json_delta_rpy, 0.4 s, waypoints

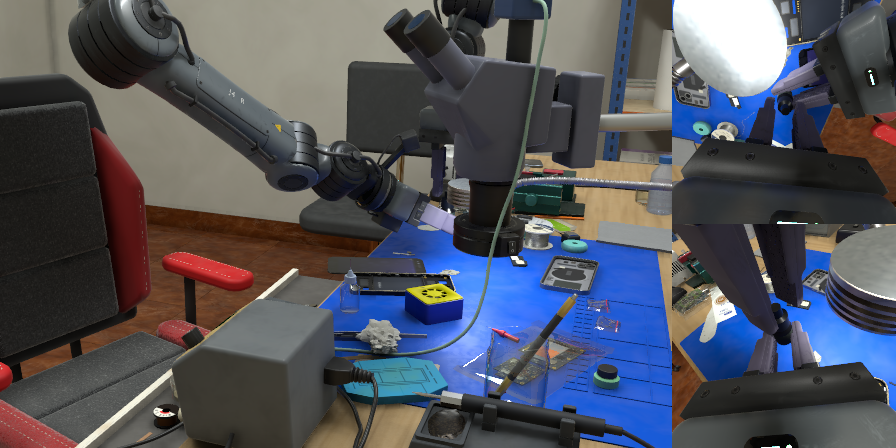R 380 135 824, 42 79 -45, 88 -47 0, 22. L 383 140 876, 0 0 -100, -95 -31 0, 26. Base. Camera 946 -873 1160, -59 76 -29, 79 62 2

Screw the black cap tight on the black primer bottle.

{"right": {"position": {"x": -0.4, "y": -0.2, "z": 1.3}, "rotation": {"roll": -0.2, "pitch": 0.0, "yaw": 0.6}, "grip": 0.00}, "left": {"position": {"x": -0.3, "y": -0.4, "z": -0.4}, "rotation": {"roll": 0.0, "pitch": 0.0, "yaw": 0.4}, "grip": 0.00}, "base": {"forward": -0.2, "left": 0.0, "turn_left": 0.0}}
